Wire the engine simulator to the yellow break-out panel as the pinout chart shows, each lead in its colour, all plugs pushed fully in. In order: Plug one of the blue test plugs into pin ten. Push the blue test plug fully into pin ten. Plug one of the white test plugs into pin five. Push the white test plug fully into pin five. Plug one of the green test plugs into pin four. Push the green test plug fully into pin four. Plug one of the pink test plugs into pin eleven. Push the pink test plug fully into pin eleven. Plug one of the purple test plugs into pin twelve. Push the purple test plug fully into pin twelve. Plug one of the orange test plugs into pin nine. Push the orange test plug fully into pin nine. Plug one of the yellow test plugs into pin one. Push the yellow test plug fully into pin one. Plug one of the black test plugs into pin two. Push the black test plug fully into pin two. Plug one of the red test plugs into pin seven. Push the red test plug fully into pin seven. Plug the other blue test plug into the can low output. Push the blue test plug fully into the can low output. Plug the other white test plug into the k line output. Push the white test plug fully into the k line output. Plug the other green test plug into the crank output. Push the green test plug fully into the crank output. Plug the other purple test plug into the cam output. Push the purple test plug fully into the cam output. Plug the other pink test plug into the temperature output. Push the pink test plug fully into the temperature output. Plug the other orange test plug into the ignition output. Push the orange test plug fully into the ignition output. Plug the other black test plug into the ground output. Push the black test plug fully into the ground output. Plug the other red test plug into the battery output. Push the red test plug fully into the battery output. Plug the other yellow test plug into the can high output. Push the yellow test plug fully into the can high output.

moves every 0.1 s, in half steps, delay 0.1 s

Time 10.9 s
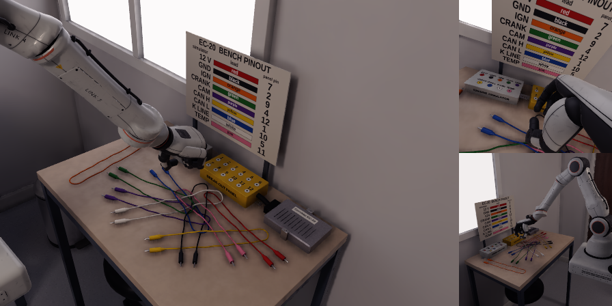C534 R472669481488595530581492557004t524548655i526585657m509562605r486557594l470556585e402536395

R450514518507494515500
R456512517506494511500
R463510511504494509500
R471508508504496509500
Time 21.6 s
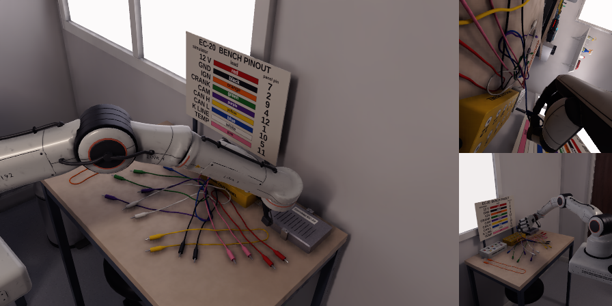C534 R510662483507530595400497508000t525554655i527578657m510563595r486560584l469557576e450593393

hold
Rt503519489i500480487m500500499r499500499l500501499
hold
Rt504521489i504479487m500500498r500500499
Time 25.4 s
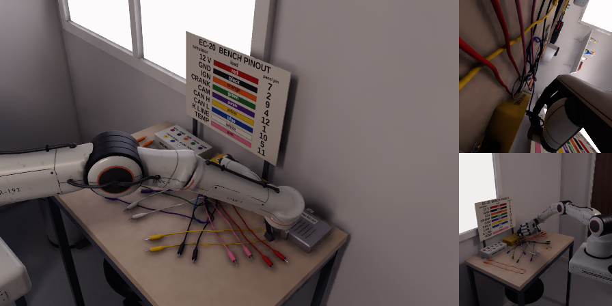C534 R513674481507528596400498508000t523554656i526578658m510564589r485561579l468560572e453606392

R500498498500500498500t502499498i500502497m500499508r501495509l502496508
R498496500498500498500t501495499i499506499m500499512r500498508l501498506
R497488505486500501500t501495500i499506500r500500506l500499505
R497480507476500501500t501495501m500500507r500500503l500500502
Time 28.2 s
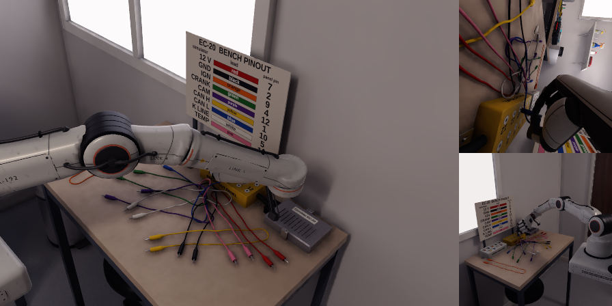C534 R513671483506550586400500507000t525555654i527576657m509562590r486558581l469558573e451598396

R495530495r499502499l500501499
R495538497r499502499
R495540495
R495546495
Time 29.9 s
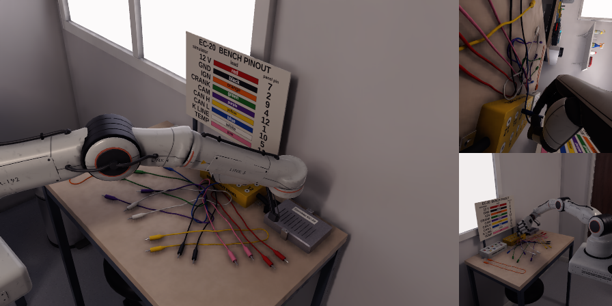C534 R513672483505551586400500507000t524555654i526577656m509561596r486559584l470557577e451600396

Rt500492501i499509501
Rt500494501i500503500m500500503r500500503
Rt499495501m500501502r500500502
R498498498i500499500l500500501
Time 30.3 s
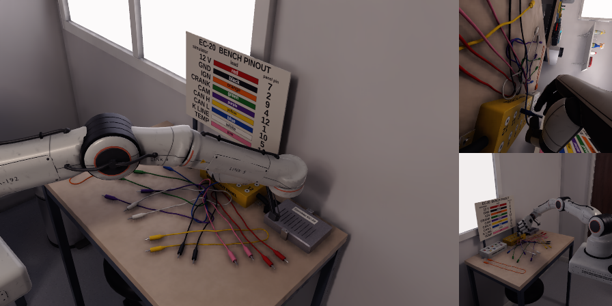C534 R513672482506551586400500507004t525548654i526586656m509561604r486557593l470556584e451599396

R497494493
R497488484m500500501
R497480472496502501500t499499501
R492472461493504503500t499499501
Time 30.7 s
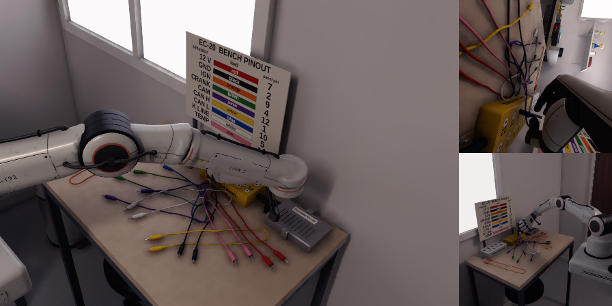C534 R512670479506552585400500507006t525547654i526586657m509562605r486557594l469556585e450595395

R481466457483508507500
R467470455474512511500t500501500
R446478466464518515500t501502500
R430488475457520519500
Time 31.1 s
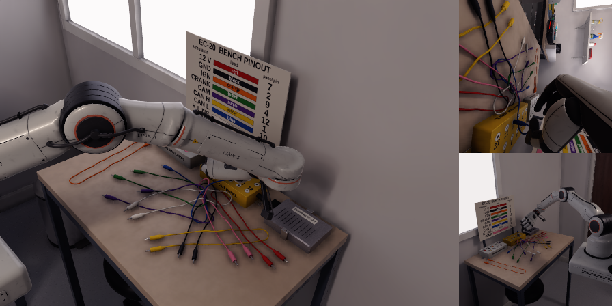C534 R506665470510566574402494518006t524547655i526586657m509562605r486557594l469556585e445576392

R416498488453522519500t500501500
R407506493451522522500
R404510496451522522500
R404510498453522521500
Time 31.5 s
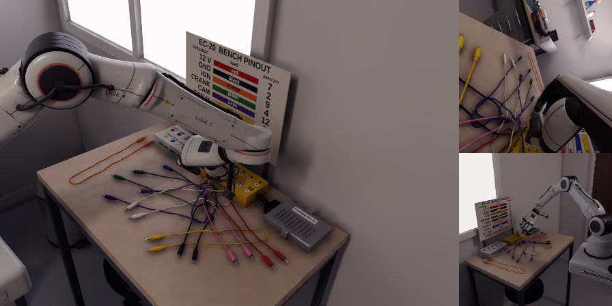C534 R490667466509587548407490536005t524548655i526586657m509562605r486557594l469556585e435562394

R404510500453522519500
R404514498453524519500
R404516498453524521500
R406516498453524521500
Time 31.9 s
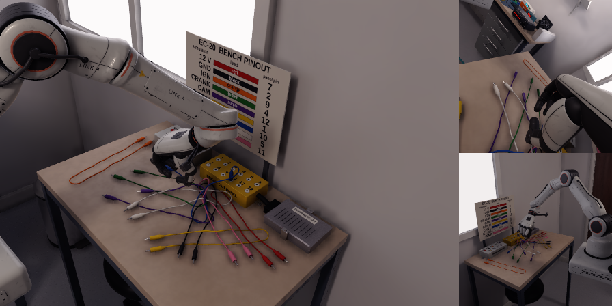C534 R469671464502599513417494555005t524548655i526586657m509562605r486557594l469556585e425552398

R410520499457522519500
R416524496463518517500
R428526496470516516500
R444522496478512510500
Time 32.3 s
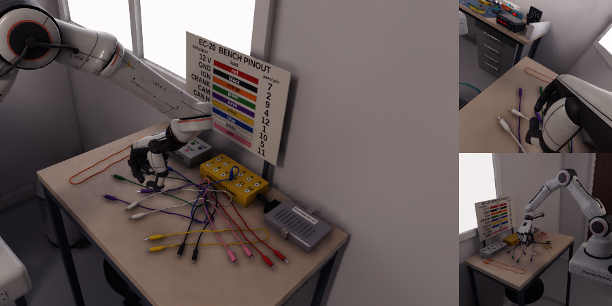C534 R449676461489598483426503568005t524548655i526586657m509562605r486557594l469556585e419551404

R460516495485508507500
R477510496493504503500
R489506498498502502500
hold
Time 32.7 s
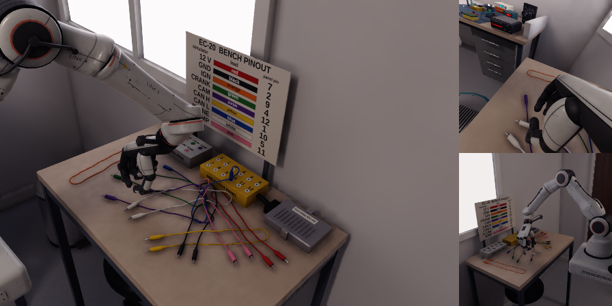C534 R442680460483595473430508571005t524548655i526586657m509562605r486557594l469556585e418552408

R500498498
hold
Rt500502500i500498500
R497504493t500504498i500496498m500500499r500501499l501500499
R493512483502500502500t500502500i500498500m500501500r500501500l501500500
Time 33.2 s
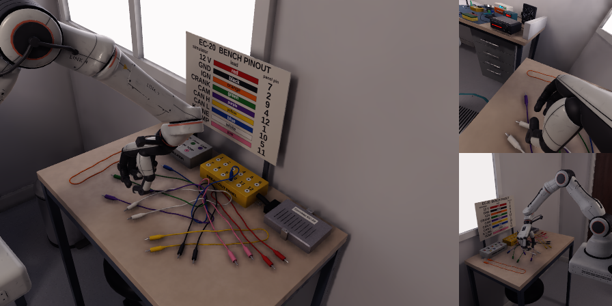C534 R441680460483595474430507571003t524549655i526585657m509562605r486557594l470556585e418552408

R487524474505500505500t501504498i501496498m500500499r500500499l500500499
R483532467505500507500t500499501i500500501m500500501r500500501l500499500
R483534465505500505500
R486530470505500503500
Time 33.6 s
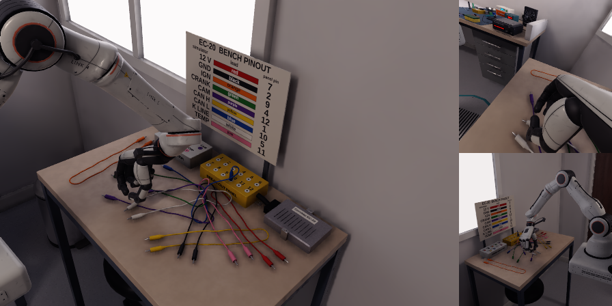C534 R439686455479595476430502571000t525551654i526583656m509561605r486557594l470555584e421553406

R490526481
R494522491500500502500
R497514496
R500510498
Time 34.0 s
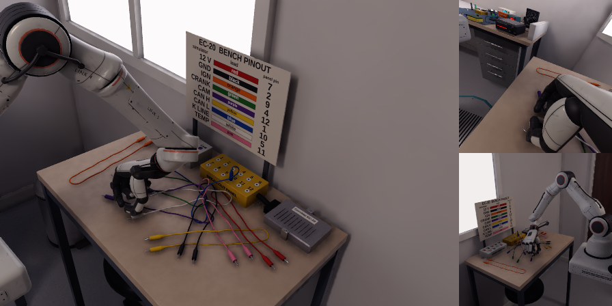C534 R437691452478595478430500571001t524550655i526584657m509562606r486557594l470555584e423555406

hold
hold
hold
Rt499502500i500497500
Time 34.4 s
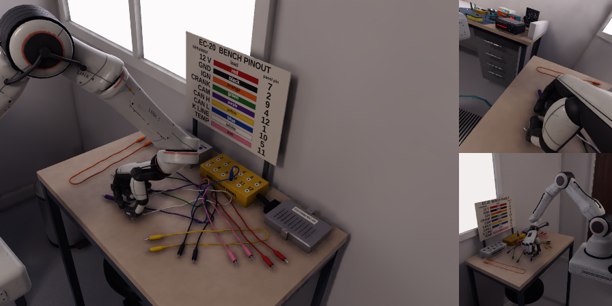C534 R437692452478595478430501571001t525550654i526584657m509562606r486557594l470555584e423555406

Rt499505500i500495500
Ri500495500
Rt500503501i501495500
Rt500503501i501495500
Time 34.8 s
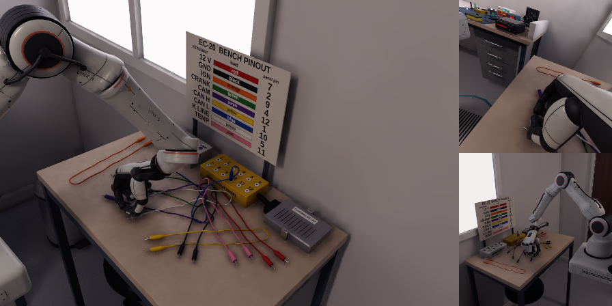C534 R437692452478595478430501571000t524555654i526580657m509561605r486557594l470555584e423555406

Rt500503500i501495499
Rt500500499i500499499
R493500493t501509495i502490494m500500498r500500498l501501498
R488498490t503518489i504482488m500499495r500500496l501501496
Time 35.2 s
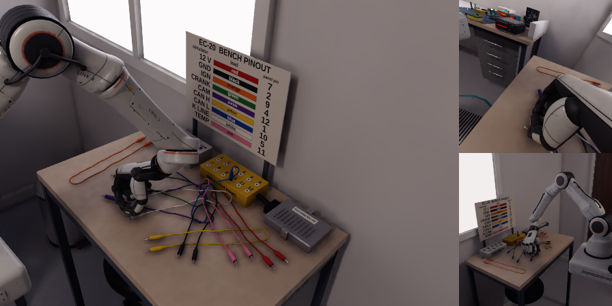C534 R437692452478595478430501571000t525557655i527576657m509561605r486557594l470555584e423555406

R485498485t504525486i505476484r500500496
R482498481t504523486i505479486m500500495r500500496l501501496
R480500479t503519489i504483489m500500495r500500496l501501496
R480502479t503515492i503487492m500500495r500500496
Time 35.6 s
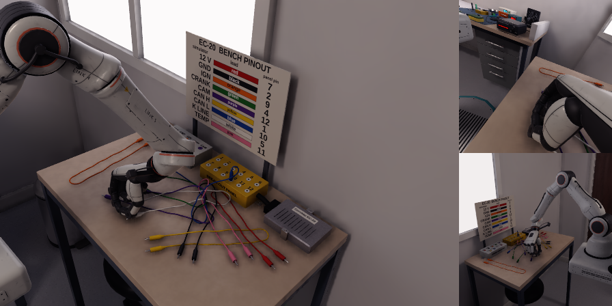C534 R434692448478595478430500571000t524557654i527574656m509561599r486557589l470557579e421553405

R482502483t502511494i502490494m500500496r500501496l500501497
R488500488t501508496i501493496
Rt500503499i500497499m500500501r500500501l500500501
Rt500499500i500501500m500500503
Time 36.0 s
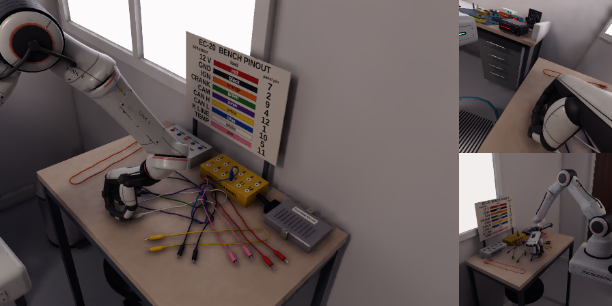C534 R431692445478595478430500571000t524557654i527574656m509561594r486558584l470558576e420551404

Rt500499500
R498498498t500498500i500502500m500500501r500500501
Rt500497500i499503500
Rt500492500i499509500m500500503r500500503l500500502
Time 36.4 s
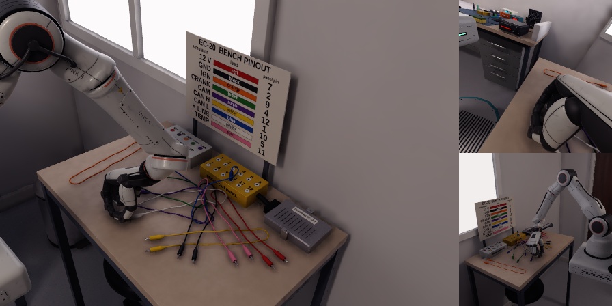C534 R431692445478595478430500571000t524556655i527575656m510561597r486557587l470557578e420551404

hold
Ri499506500m499500503r499500503l500499502
Rm499500503r499500503l500500502
R500498498m500500503r500500503l500500502
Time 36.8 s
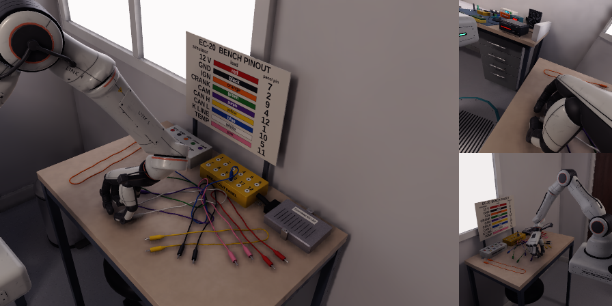C534 R431692445478595478430500571003t524548655i525585656m509561600r486557590l469557580e420551404

R500488500m500500503r500500503l500500502
R502478502m500501503l500500502
R510466508
R519460517m500501502l501499501
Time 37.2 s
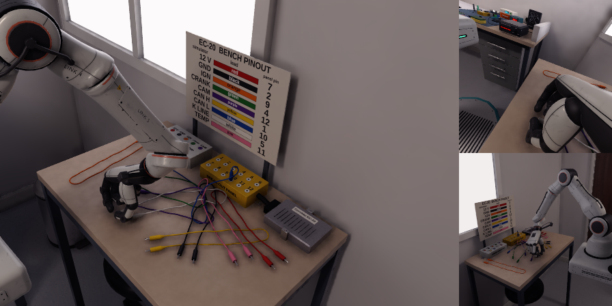C534 R431689446478595478430500571004t524548655i525586657m509561604r486557593l469557583e419550403

R527460525l501499501
R530466529l501499501
R525474524
R517482515
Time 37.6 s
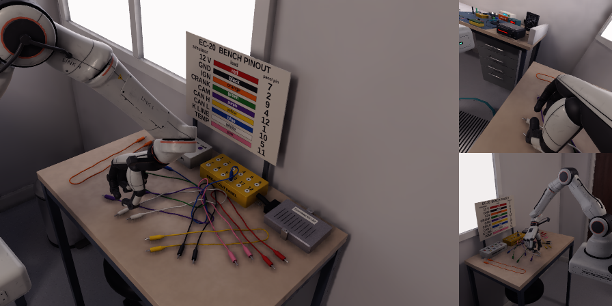C534 R437681452478595478430500571004t524548655i525586657m509562605r486557594l470556584e419550403

R509490506
hold
hold
R498498498
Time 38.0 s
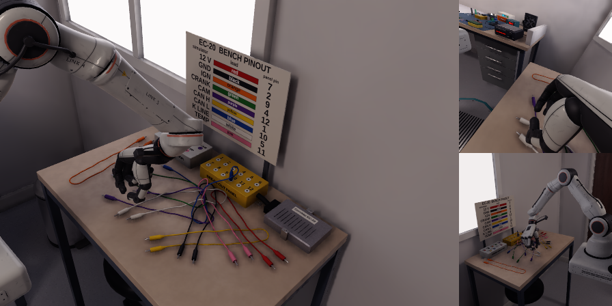C534 R439680453478595478430500571004t524548655i525586657m509562605r486557594l470556584e419550404

hold
R498500498502504500500t501497500i500503500
R499504496502508500500
R499508494500516500500t500498500
R497514494500524500500
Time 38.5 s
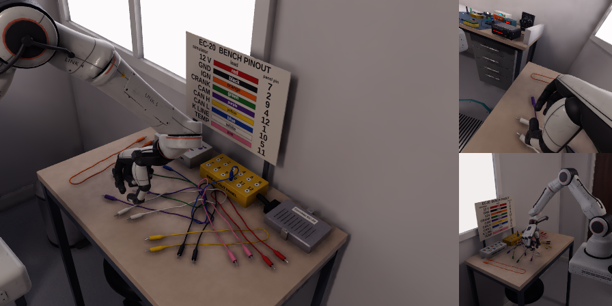C534 R439681453476595480435500576008t525545655i525588657m509562606r486557594l470556584e419549402

R497516494500528498500
R495518495500530498500
R495518493502532500500
R495518493502532500500
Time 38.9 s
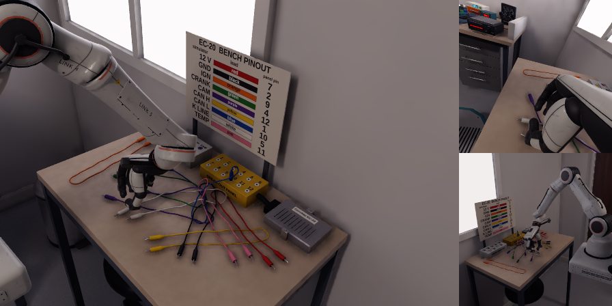C534 R438685452472595486454500589008t524545655i525588657m509562606r486557594l470556584e419548399

R497516493502530498500
R495518495500528498500
R495518493500522500500
R495518493502514500500
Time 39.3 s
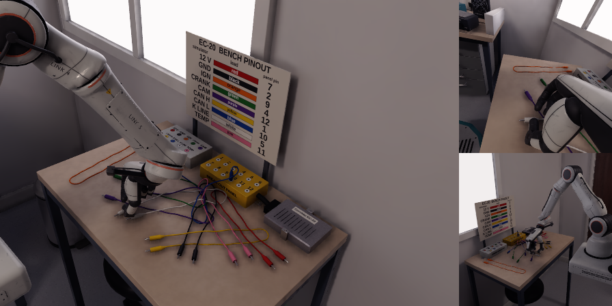C534 R437689452470595491473500596008t524545655i525588657m509562606r486557594l470556584e418546396

R495518493502508498500
R493514495
R496508499
R498508498
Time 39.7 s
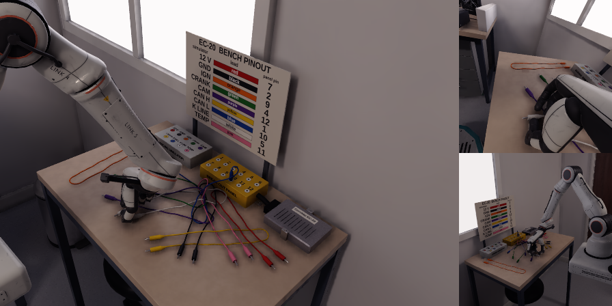C534 R436692451471595493476500597008t524545655i525588657m509562606r486557594l470556584e419547396

R500506498
hold
R498502498t500503500i500498500
Rt500505500i500495500
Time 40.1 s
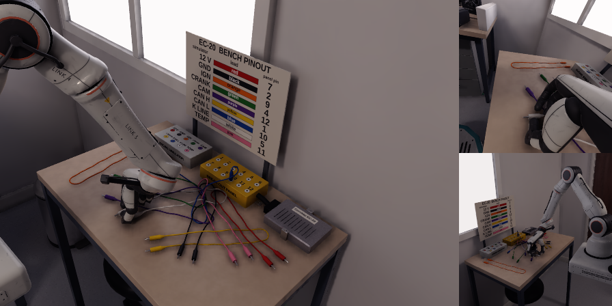C534 R437693451471595493476500597007t525546654i525588656m509562606r486557594l470556584e420547397

hold
Ri500496501
Rt499502501i500496501
Ri500495500
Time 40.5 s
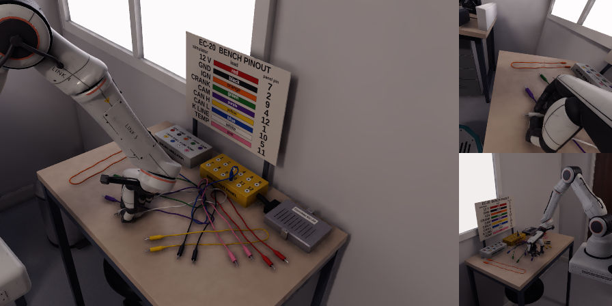C534 R437693451471595493476500597000t525550654i525583657m509562605r486557594l470556584e420547397

Rt499499500i500498500
Rt501508496i502491495m500500498r500500498l500500499
Rt502518491i504482490m500499495r500500496l501500496
Rt503525487i505477486r500500496l501501496
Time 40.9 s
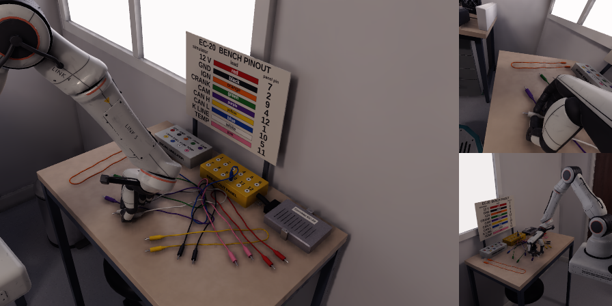C534 R436693451471595493476500597000t525553653i529578655m509561603r486557592l470556582e420547397

Rt502522489i501481489m500500495r500500496l501501496
Rt503525487i501479487m500500495r500500496l501501497
Rm500500496r500501496l501501497
Ri504478486m500500496r500501496l500501497
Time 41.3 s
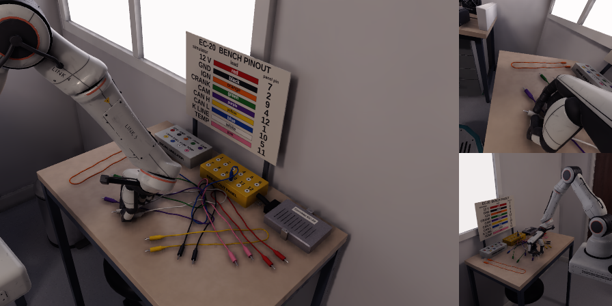C534 R436693451471595493476500597000t525554654i526578655m509561597r486557586l470557578e420547397

Ri505477486m500500496r500501496l500501497
Rt503525486m500500496r500501496l500501497
Rm500501496l500501497
Rr499502498
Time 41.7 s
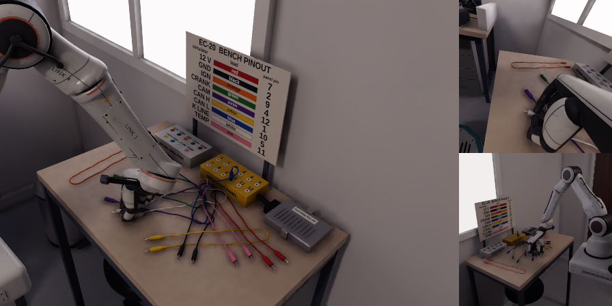C534 R436693451471595493476500597000t525554654i526578656m509561592r486558582l470559574e420547397

hold
R500500500m500502499r499502498
R500494500
R500486500502500498500
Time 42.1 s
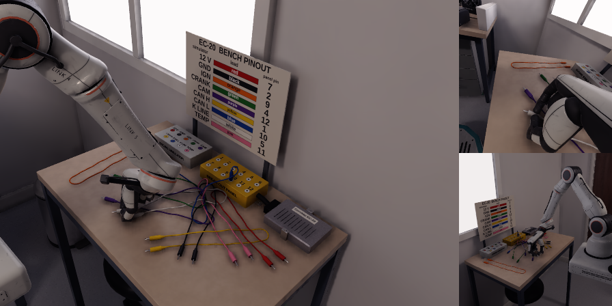C534 R437693451471595493476500597000t525554654i526578656m509564589r486560580l469559572e419547397

R506470499507500493500t503524487m500500499r500501499
R515456501510498488500t503519489i504481489m500501498r500502498l500501499
R530442506517496482500t502515492i503485492m500501497r500502497l500501498
R542434508522494475500t501512494i502489494
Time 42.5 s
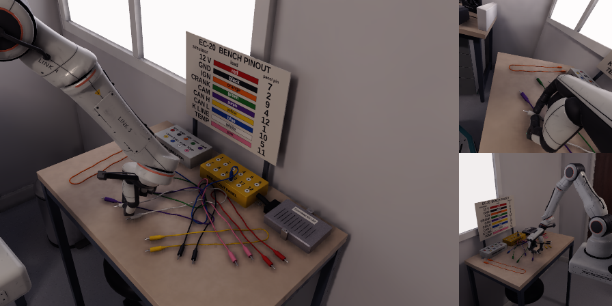C534 R439686452477597498475496597000t525554654i526578656m509565588r486561579l469560572e416543394

R557432511526494468500t501513494i502487494m500500501r499500500
R570434515532492463500i502488494l500500501
R581440519533490459500t502515492i503486492r500500501
R592442521532490455500t502517491i503484490m500499501l501499501
